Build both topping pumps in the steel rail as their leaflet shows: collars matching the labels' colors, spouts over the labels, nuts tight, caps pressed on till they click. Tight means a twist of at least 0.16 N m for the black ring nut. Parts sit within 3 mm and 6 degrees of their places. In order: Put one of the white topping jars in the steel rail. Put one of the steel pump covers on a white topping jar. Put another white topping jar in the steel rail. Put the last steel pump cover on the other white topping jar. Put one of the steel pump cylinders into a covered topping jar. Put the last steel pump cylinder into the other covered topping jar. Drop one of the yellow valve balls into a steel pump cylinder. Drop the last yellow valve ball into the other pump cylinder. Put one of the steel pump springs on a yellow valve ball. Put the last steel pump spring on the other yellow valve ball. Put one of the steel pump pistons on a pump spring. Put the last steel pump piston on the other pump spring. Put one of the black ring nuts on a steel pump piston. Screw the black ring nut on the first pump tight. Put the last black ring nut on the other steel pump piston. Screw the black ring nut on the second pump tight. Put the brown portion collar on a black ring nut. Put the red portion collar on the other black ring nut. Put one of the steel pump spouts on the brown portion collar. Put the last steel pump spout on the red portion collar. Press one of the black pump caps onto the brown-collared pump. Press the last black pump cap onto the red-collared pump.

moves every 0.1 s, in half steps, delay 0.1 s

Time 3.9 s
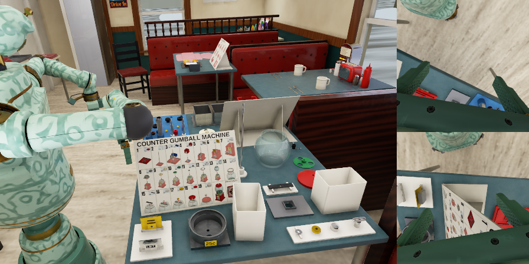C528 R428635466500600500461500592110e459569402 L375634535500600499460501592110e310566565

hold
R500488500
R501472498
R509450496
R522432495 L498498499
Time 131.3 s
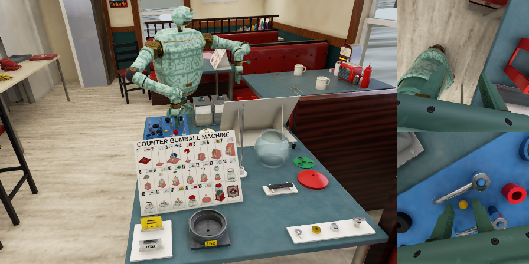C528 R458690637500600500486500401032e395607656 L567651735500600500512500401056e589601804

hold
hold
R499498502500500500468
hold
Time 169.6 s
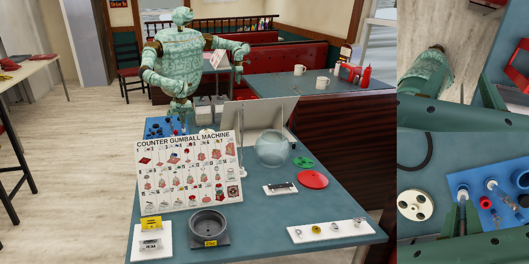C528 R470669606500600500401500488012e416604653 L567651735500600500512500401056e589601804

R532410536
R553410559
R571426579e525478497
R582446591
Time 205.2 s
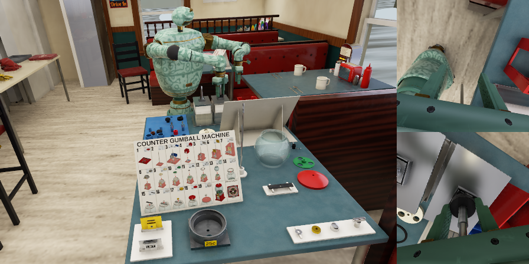C528 R530652669500600500567500574041e461578665 L567651735500600500512500401056e589601804

R499500502500600500500
R500500500500612500500
R500500500500622500500
R500500500500624500500
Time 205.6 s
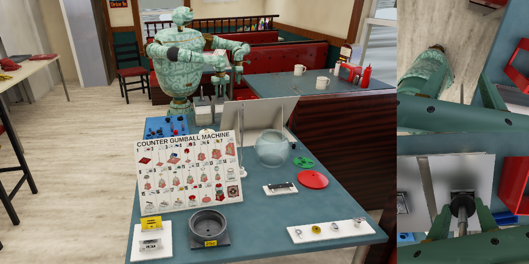C528 R530652669500600500596500529041e461580665 L567651735500600500512500401056e589601804

R497498501501624498500
R497498501501624498500
R497498501500622500500
R499498502502622501500e498520499
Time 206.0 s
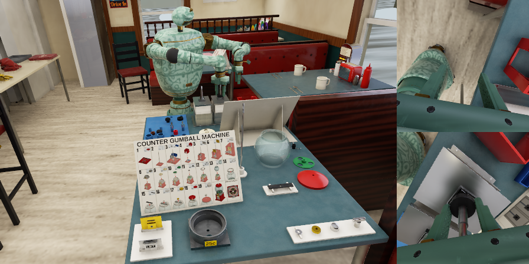C528 R530652669500600500577500436041e460582664 L567651735500600500512500401056e589601804

R499498502502622501500
R499498502500624500500
R499498502500622500500
R499498502500624500500
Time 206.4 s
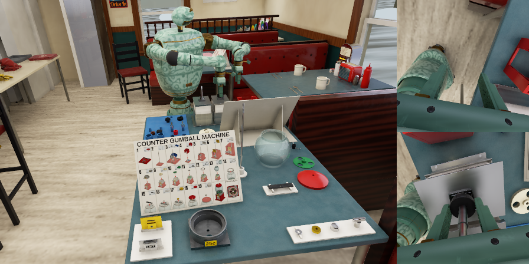C528 R530652669500600500499500400041e459586664 L567651735500600500512500401056e589600804

R499498502500622500500
R499498502500622500500
R499498502501620498500e498524499
R499498502501624498500
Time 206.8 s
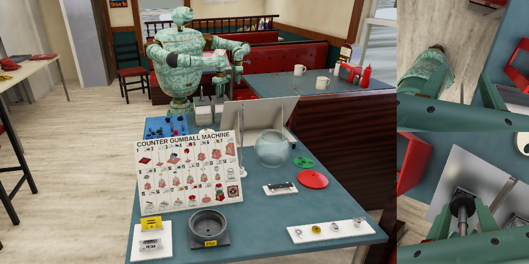C528 R530652669500600500429499429041e459589664 L567651735500600500512500401056e589600804

R499498502503622499500
R500498500502622501500
R500498500502622501500
R500498500500620500500
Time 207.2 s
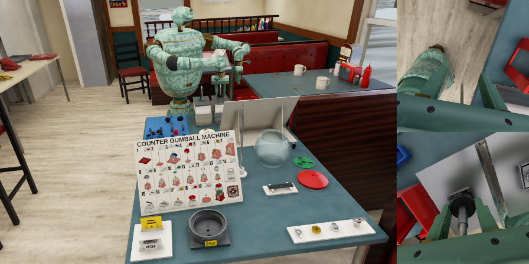C528 R530652669500600500402500521041e459594664 L567651735500600500512500401056e589601804

R499498502500602500500
R499498502500582500510
R500498500500546500507e498516503
R499498502500510500500
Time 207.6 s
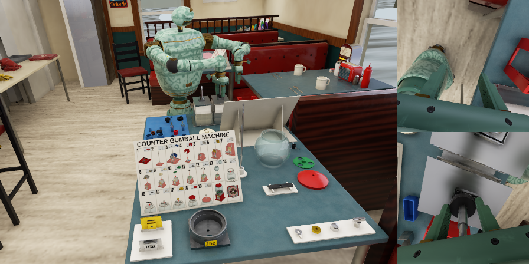C528 R530653669500600500437500578043e459597664 L567651735500600500512500401056e589601804

R499500502500468500500
R499500502500432500500
R498498499500402500500
R498498499498386499500
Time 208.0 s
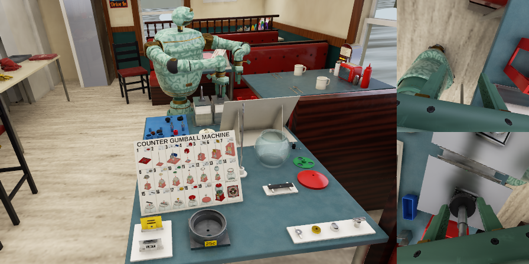C528 R530652669500600500435500576048e459597664 L567651735500600500512500401056e589601804

R500498500498380499500
R499500502500378500500
R499498502500376500500
R499498502500378500500
